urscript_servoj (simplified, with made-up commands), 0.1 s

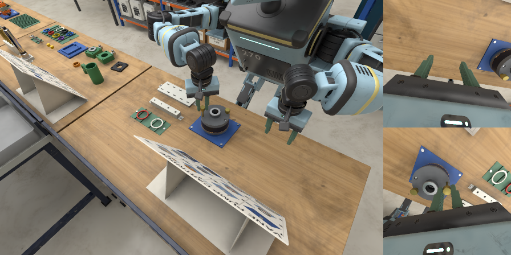R joints 133 17 -90 92 -80 93 -151, 503 -34 951, 0 -1 -100, 72 -70 1, 19. L joints 137 53 -92 113 -78 96 -120, 469 248 963, 1 1 -100, -1 -100 -1, 64. Torso joints 344. Base. Camera 939 324 1522, -45 -44 -77, -64 77 -7
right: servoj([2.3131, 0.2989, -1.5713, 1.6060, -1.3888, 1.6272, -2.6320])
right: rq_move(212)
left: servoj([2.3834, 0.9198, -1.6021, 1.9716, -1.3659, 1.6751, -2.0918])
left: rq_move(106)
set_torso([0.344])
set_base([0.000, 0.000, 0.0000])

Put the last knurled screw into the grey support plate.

right: servoj([2.3046, 0.3019, -1.5750, 1.6117, -1.3968, 1.6177, -2.6308])
right: rq_move(254)
set_base([0.000, 0.000, 0.0002])
